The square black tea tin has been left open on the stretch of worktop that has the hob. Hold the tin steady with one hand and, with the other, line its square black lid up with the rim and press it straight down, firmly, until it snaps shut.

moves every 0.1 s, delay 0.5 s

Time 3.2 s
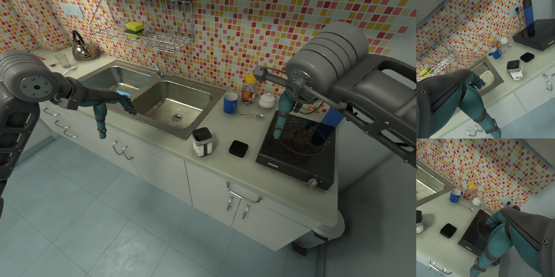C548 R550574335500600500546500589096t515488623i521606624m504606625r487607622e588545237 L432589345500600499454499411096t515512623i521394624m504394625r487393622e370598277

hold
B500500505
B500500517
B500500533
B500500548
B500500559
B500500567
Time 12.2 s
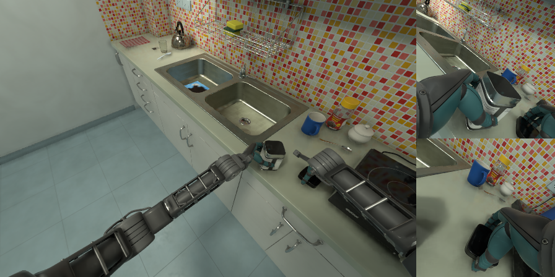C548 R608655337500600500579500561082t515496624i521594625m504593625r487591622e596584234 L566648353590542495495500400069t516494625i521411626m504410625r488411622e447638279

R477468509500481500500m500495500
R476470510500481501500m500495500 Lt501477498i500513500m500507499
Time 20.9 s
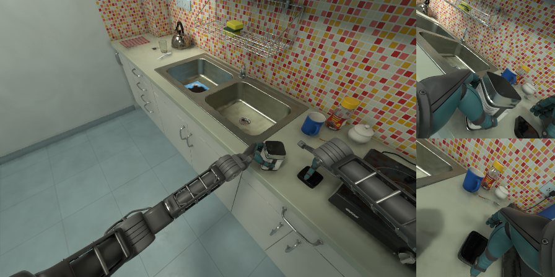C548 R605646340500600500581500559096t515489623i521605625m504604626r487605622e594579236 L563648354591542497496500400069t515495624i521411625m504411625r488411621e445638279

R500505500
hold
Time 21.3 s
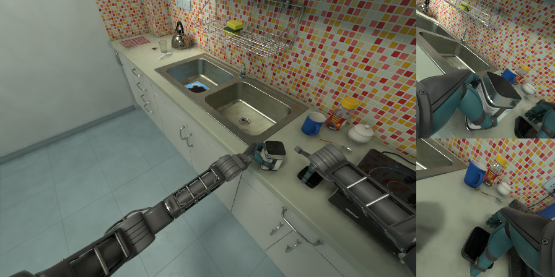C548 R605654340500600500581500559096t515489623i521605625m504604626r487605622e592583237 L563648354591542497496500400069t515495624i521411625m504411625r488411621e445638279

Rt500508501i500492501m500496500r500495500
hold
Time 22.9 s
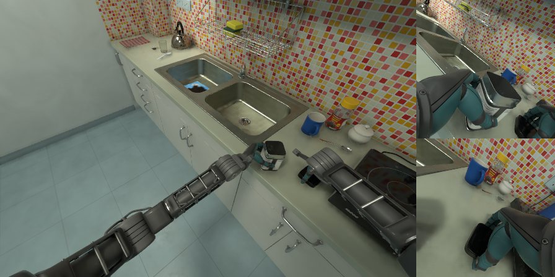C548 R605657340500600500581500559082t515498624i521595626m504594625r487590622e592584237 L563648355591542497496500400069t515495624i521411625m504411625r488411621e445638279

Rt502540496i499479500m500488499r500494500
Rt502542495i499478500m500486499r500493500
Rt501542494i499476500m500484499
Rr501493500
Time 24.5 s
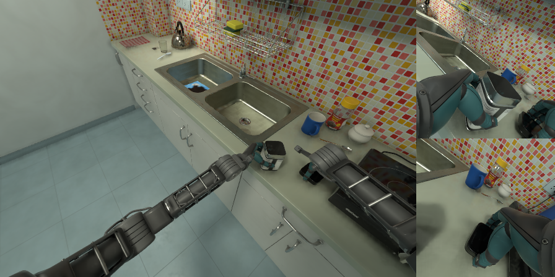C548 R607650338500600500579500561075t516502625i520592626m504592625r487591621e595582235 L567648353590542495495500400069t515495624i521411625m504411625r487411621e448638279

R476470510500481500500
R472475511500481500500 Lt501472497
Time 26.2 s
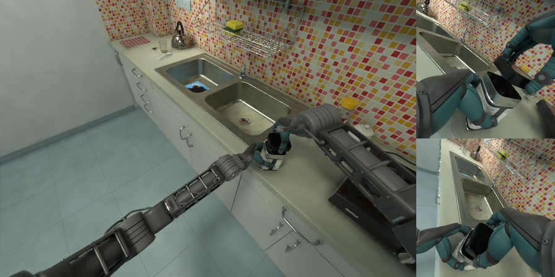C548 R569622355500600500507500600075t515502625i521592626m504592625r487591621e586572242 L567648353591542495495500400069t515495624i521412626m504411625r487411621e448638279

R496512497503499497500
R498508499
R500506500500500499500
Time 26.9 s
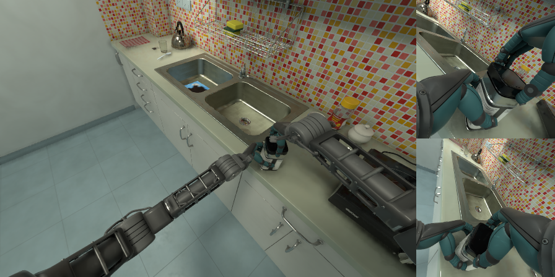C548 R567627354506600505505495600075t515502625i521592626m504592625r487591621e589573240 L567648353590542495495500400069t515495624i521411626m504411625r487411621e448638279

R502500502 Lt501484500i499509500
hold
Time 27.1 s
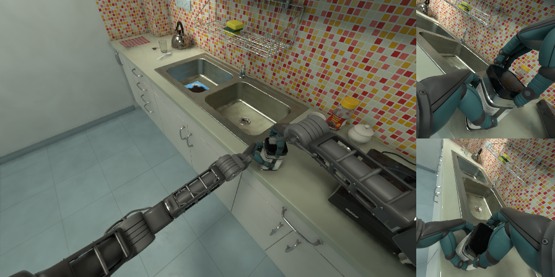C548 R563628355506600505503495600075t515502625i521592626m504592625r487591621e587574242 L563648355591542497496500400069t515495624i521411626m504411625r487411621e445638279

R501502501499500501500
R501504500497500503500 Lt500482499i500510500
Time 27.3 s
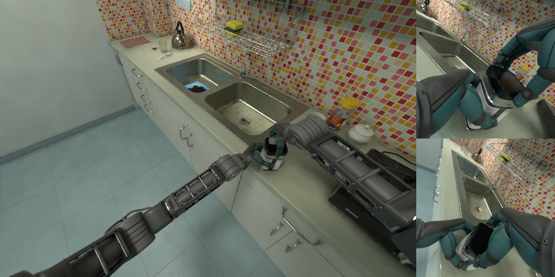C548 R567629354506600505505495600075t515502625i521592626m504592625r487591621e589574240 L567648353590542495495500400069t515495624i521411626m504411625r487411621e448638279

R501505500497500504500 Lt500479499i500512500m501506500r501503500
R500504500497500504500 Lt500477498i500513500
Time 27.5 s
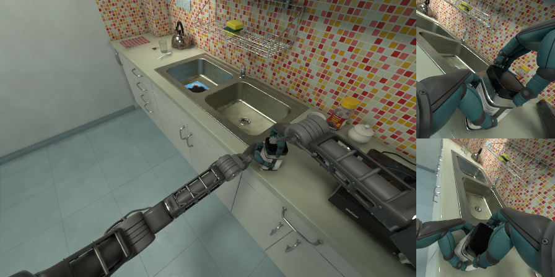C548 R568628354506600505505495600075t515502624i521592626m504592625r487590621e588574240 L567648353591542495495500400069t515495624i521411626m504411625r487411621e448638279

R500503500
hold
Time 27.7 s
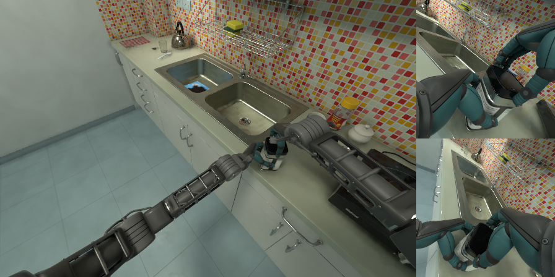C548 R564628356506600505503495600075t515502624i521592626m504592625r487590622e586574242 L563648355591542497496500400069t516495625i521411626m504411625r487411621e445638279

Lt500479499i499512500
hold
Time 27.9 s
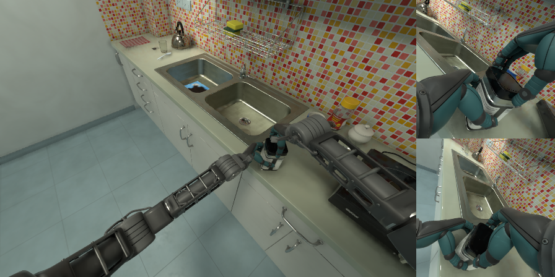C548 R564629356503600502503498600075t515502624i521592626m504592625r487590621e586575243 L563648355591542496496500400069t516495625i521411626m504411625r487411621e445638279

Lt500481499i499511500r500503500
hold
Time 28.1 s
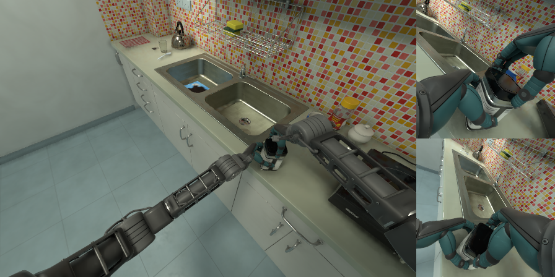C548 R568630354500600500505500600075t515502624i521592626m504592625r487590621e587576241 L567648353590542495495500400069t515495624i521411626m505411625r488411621e448638279

hold
R500504500
R500508500
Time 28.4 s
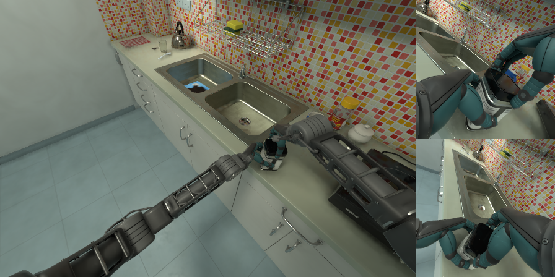C548 R568631354500600500505500600075t515502624i521592626m504592625r487590621e586576242 L567648353591542495495500400069t515495625i521411626m505411625r488411621e448638279

R500509500
R500508500
R500512499
R500514499
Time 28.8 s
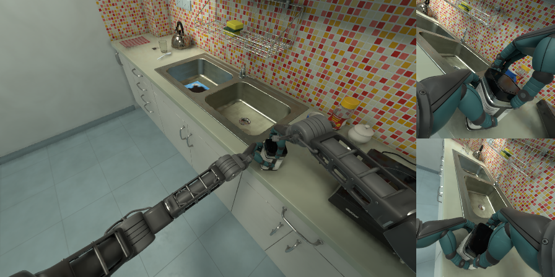C548 R568631354500600500505500600075t515502624i521592626m504592625r487590621e586576242 L567648353591542495495500400069t515495625i521411626m505411625r488411621e448638279

R500516498t503544494m500487499
R500517497
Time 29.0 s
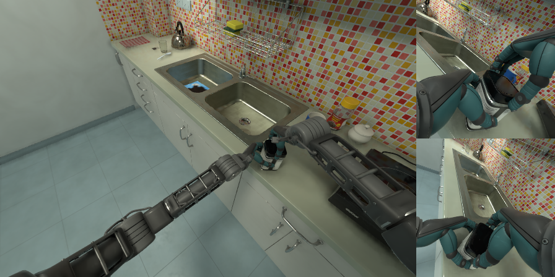C548 R564632356500600501503499600075t515501624i521591626m504591625r487590621e584577243 L563648355591542497496500400069t515495625i521411626m505411625r488411621e445638279

R500517497
hold
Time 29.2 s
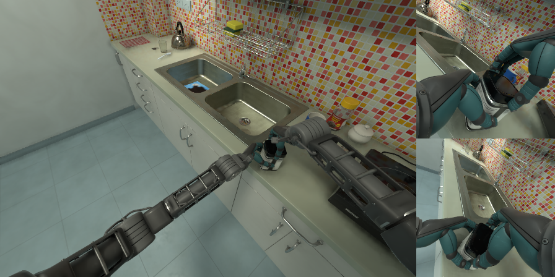C548 R564632356500600501503499600075t515501624i521591626m504591625r487590621e584577243 L563648355591542497496500400069t515495625i521411626m505411625r488411621e445638279

hold
hold
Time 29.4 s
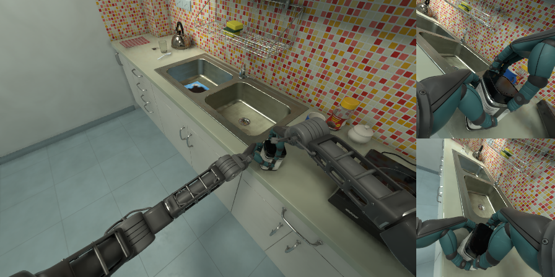C548 R564633357500600501503499600075t514500624i521590626m504590625r487589621e584577243 L563648355591542497496500400069t515495625i521411626m505411625r488411621e445638279

R500510496 Lt501480499i500511500m499506500
R500505496
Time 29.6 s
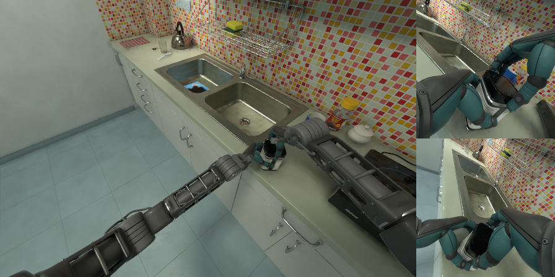C548 R564633357500600501503499600075t515500624i521590626m504590625r487589621e584577243 L563648355591542497496500400069t515495625i521411626m505411625r488411621e445638278

R500501497
R500498497
R500497498
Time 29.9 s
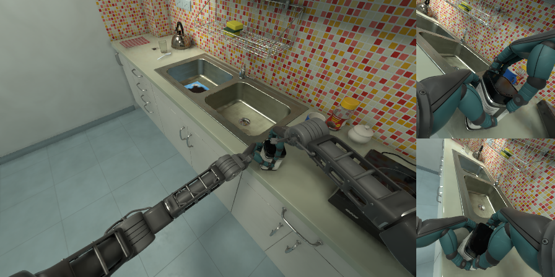C548 R564633357500600501503499600075t515500624i521590626m504590625r487589621e584577243 L563648355591542497496500400069t515494625i521411626m505411625r488411621e445638279

R500497500
R500497501
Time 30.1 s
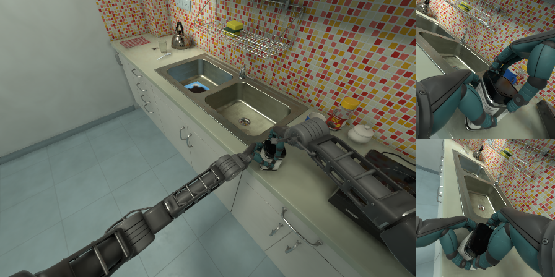C548 R564633356500600501503499600075t515500624i521590626m504590625r487589621e584577243 L563648355591542497496500400069t515494625i521411626m504410625r488410621e445638279

hold
hold
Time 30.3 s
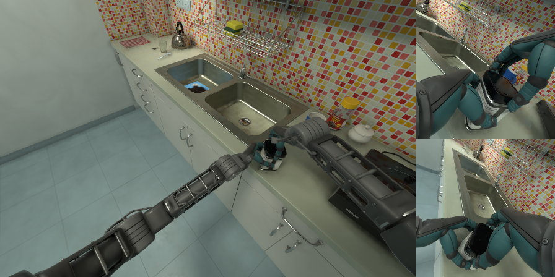C548 R564632356500600501503499600075t515500624i521591626m504591625r487589621e584577243 L563648355591542496496500400069t515495625i521411626m504411625r488411621e445638279

hold
R500500500t501523500i500489501m500493500r500497500 Lt500490500i500506500m500503500r500501500
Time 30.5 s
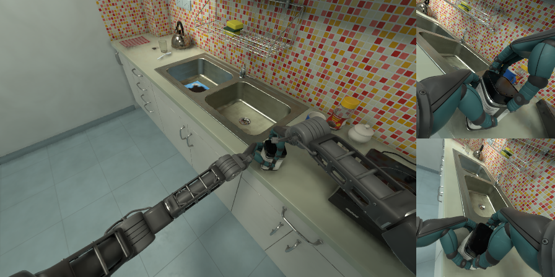C548 R568632354500600500505500600075t515501624i521591626m504591625r487589622e587577242 L567648353591542495494500400069t515495625i521411626m504411625r488411621e448638279

R500502500t500501500i500500501m500499500r500500501 Lt499500500i500501500m500501500r500500501
Rt500498500i500502500m500502500r500502500 Lt500502500i500498500m500498500r500498500
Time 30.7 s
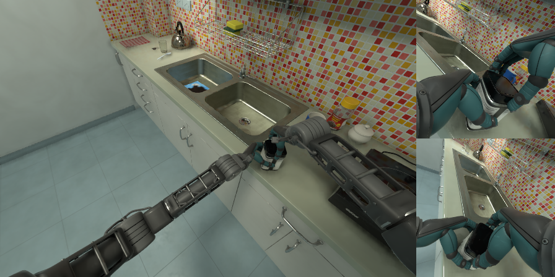C548 R564632356500600500503500600075t515501624i521591626m504591625r487590622e584577243 L563647355591542496496500400069t515495625i521411626m504411625r488411621e445638279

R501499500t500496500i500504500m500504500r500504500 L499500500t500504500i500495500m500495500r500496500
R500488498t500491500i500510500m500511500r500510499 L491499500t500510500i500489500m500489500r500489500
R501477495t500490499m500512500r500513500 L481497501t500512499i500491500m500489500r500490500
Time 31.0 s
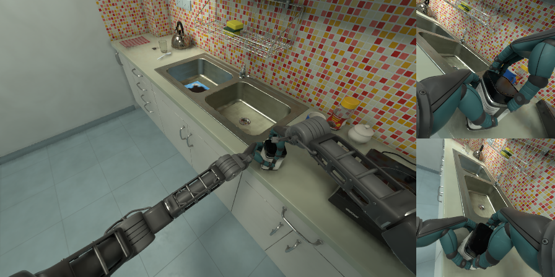C548 R568632354500600500505500600075t515501624i521591626m504591625r487590622e586577242 L567648353591542495494500400069t516495625i521411626m504411625r488411621e448638279

R507472485t500494499i500506499 L470495501t500508499i500494500r500491500
R514473472i500503500m500503500 L463494500t500503500i500497500r500496500
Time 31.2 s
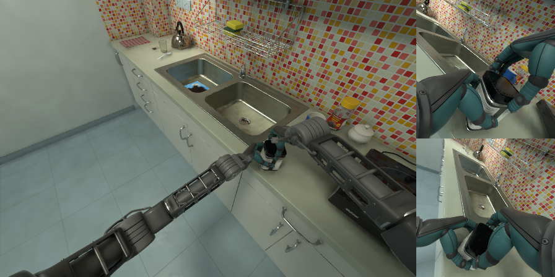C548 R568633354500600501505499600078t516499624i521592626m504592626r487590622e586577242 L567648353590542495495500400071t515497624i521411626m504411625r488410622e448638279

R520477461t500501500i500502500 L460492497
R524482456 L461491494
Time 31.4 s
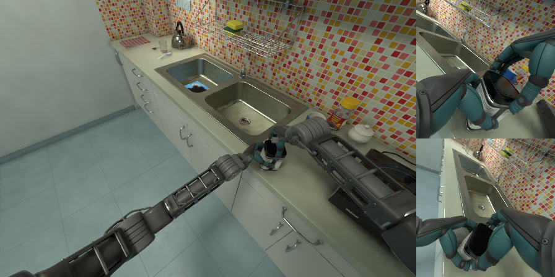C548 R564632356500600500503500600083t516496624i521595626m504594626r487593622e584577243 L563648355591542496496500400077t515499625i521408626m504407625r488408622e445638279

R525485454 L462489492e460499496
R524486455 L464489491e462497496
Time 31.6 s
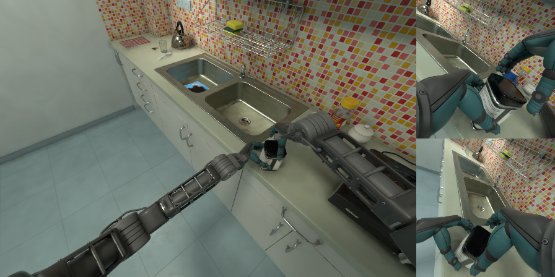C548 R565626354500600501503499600096t515489623i521602625m504603626r487602622e586574243 L558647355591542497496500400093t515507624i521400626m504399625r488400622e442639279

R518489466 L472492493e471497496
R512493478 L483495496e482498497
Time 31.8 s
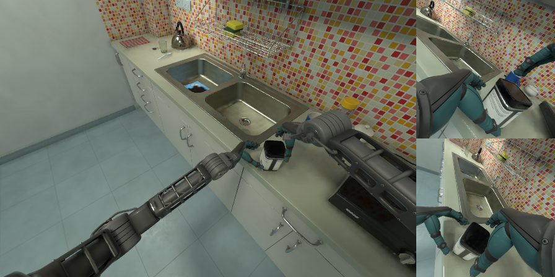C548 R568620347501600501503499600096t516489623i521604625m504605626r487605622e592571238 L549646355591542497496500400096t515509624i521398625m504398625r487397622e434640278

R505497490 L492497499e491499499
Le497500500
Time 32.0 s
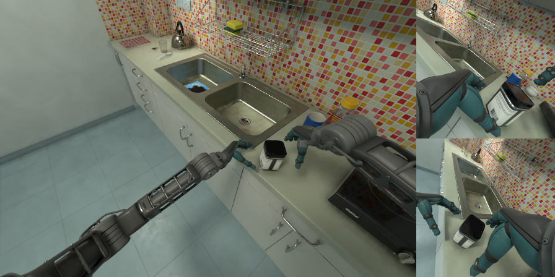C548 R574616338501600501503499600096t516489623i521604625m504605626r487605622e601569230 L541644353591542497496500400096t515509624i521399626m504398625r487397622e426640277

L500500500
hold
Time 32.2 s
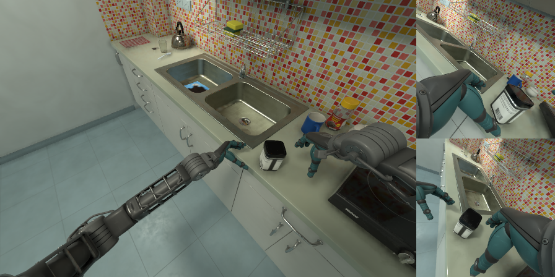C548 R578614329501600501503499600096t516489623i521604625m504605626r487605622e608567221 L533642351590542497496500400096t515509624i521399626m504398625r487397622e418640276

hold
hold
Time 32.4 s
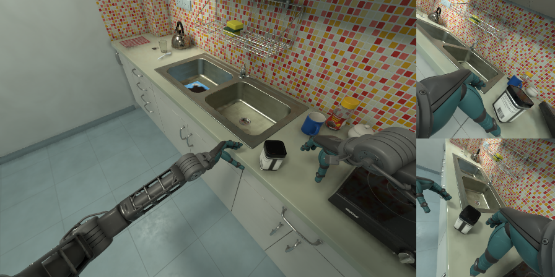C548 R584613323500600501505499600096t516489623i521604625m504605626r487605622e612567214 L534641350591542495495500400096t515509624i521399626m504398625r487397622e416640276

hold
hold
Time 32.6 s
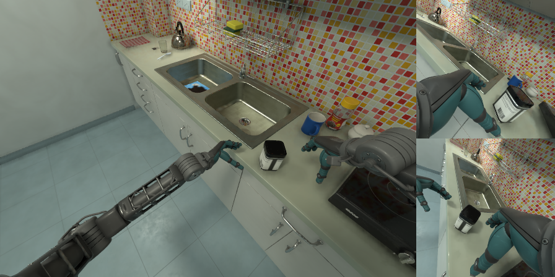C548 R580612325500600501503499600096t516489623i521604625m504605626r487605622e611567215 L530640350591542496496500400096t515509624i521399626m504398625r487397622e413639276

hold
hold
